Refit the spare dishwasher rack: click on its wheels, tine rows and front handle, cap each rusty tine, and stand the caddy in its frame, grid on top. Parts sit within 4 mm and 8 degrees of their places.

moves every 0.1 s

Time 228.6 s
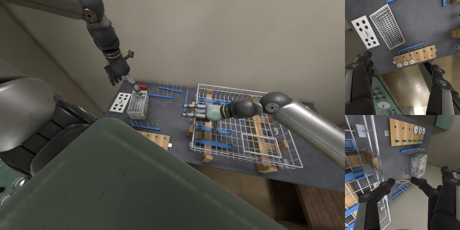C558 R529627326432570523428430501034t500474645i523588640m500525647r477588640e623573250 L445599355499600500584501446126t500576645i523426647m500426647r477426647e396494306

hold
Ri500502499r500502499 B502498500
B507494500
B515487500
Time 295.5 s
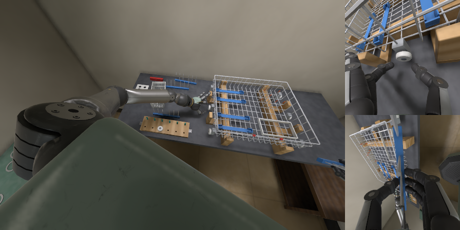C558 R651611265485576563476559423009t500485645i523512646m500512647r477511646e622550155 L558671375579558519484550415037t500528645i523402633m500474647r477397629e435599338

Lt500489500m500511500
Lt500488500m500511500
Lt500498499m500503499
Lt500495498i500498498m500508497r500503502
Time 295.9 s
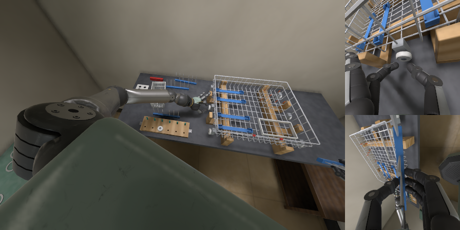C558 R651611265485576563476559423009t500485645i523512646m500512647r477511646e622550155 L558671375579558519484550415017t500519645i523402633m500484646r477398629e435599338

Lt500499500i500495496m500502500r500500499
Lt500497501m500502501r500499499
hold
Lt500499501m500499501
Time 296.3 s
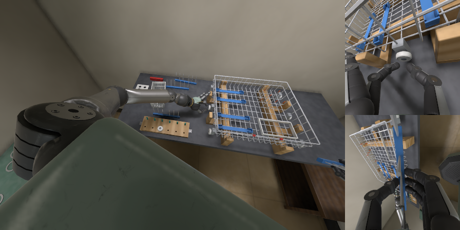C558 R651610265485576563476559423009t500485645i523512646m500512647r477511646e622550155 L558671375579558519484550415013t500517645i523399630m500486647r477400631e435599338

Lt500497499i500499499m500505498r500498498
Lt500499500i500499499m500501500r500498498
L501499499t500498499m500503499
L503499499t500495499i500501500m500506498r500500499
L505499499t500499500i500498498m500499500r500496496
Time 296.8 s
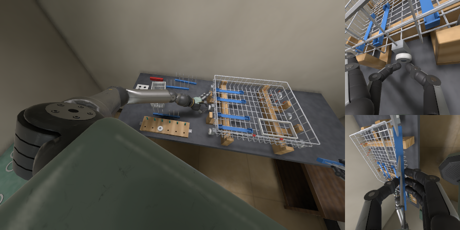C558 R651610265485576563476559423009t500485645i523512646m500512647r477511646e622550155 L559671375579558519484550415006t500514644i523401632m500491645r477402633e435600338

L506500499i500497497m500497501r500496496
L506499499i500496496r500498498
L509498498t500502501r500498498
L512498497i500496496
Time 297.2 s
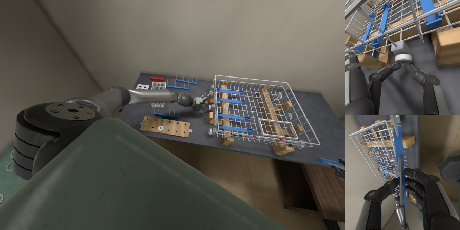C558 R651610265485576563476559423009t500485645i523512646m500512647r477511646e623550155 L561671375578559519483550415006t500513644i523401633m500490645r477403634e438600338

L514498497i500496496m500496502r500497498
L517498496t500503502i500496496m500496502
L519498495m500496503r500496497
L522497494t500502501i500496497m500501500r500496497e516502501
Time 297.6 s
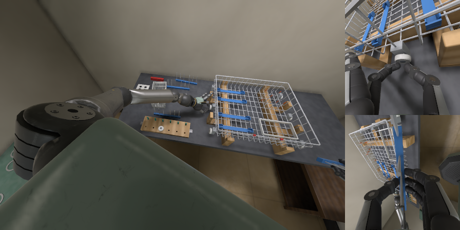C558 R652610266486576563476559423009t500485645i523512646m500512647r477511646e624550156 L563672376578560520484550415006t500512643i523402633m500488645r477400631e441600338

L524497492t500499500i500499499m500506498r500500499e517502501
L524497491t500498499i500503502m500508497r500505504e516503500
Lt500499500i500507505r500506505
Lt500501502i500506505r500506505
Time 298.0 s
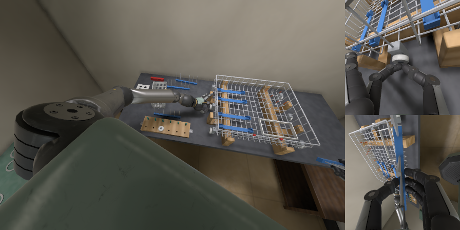C558 R652610265486576563476559423009t500485645i523512646m500512647r477511646e624550156 L564673375577561520483550415000t500508640i523405635m500493643r477403634e442600339

Li500507505m500503500r500506505
L520493493i500506504r500505504
L508493495t500505503i500501500m500499501r500501500
L494492496t500507504i500492494m500495503r500495496
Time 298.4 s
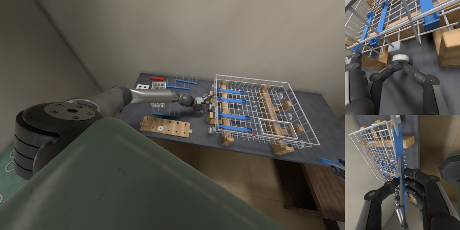C558 R652610265485576563476559423009t500485645i523512646m500512647r477511646e623550155 L562672375578560519483550415000t500509641i523410638m500493644r477408638e440600338

L484488497t500513504i500488491m500487503
L476485498t500517503i500489492m500485502r500492494
L465478496t500516502m500484501r500495496
Ri500493497r500494498 L457472491503502501500t500515501m500486501r500496497
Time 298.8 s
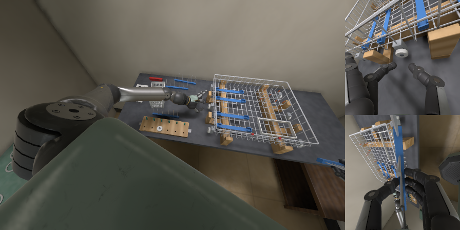C558 R651611265485576563476559423009t500485645i523512646m500512647r477511646e622550155 L549664374579559519483551415030t500524645i523398630m500477646r477402634e427596338

L455468485516510506500t500512500m500488500r500496496e456468501
L456466478529518511500m500492500r500495496
L456468474534522514500
L456472473534523516500i500498498r500497497
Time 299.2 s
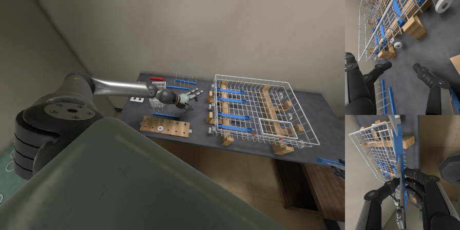C558 R651610265485576563476559423009t500485645i523512646m500512647r477512647e622550155 L530650364574563524453574451049t500534645i523399631m500468647r477400631e408581337

L453479472533524517500r500496497
L449487472532525517500
L446496476532526517500
L445504481531526518500r500499499
